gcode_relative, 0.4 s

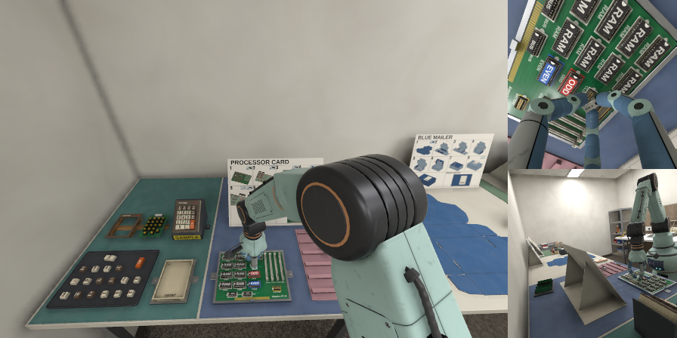R 438 197 42, -1 0 -100, 100 8 -1, 15, tips 0 -15 146, 13 7 146, -14 8 146. Base. Camera 62 207 690, 83 -3 -56, -4 -100 0

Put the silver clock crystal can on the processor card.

G91 G1 X0.0 Y-0.5 Z-9.8 A0.0 B0.0 C0.0 S12.9
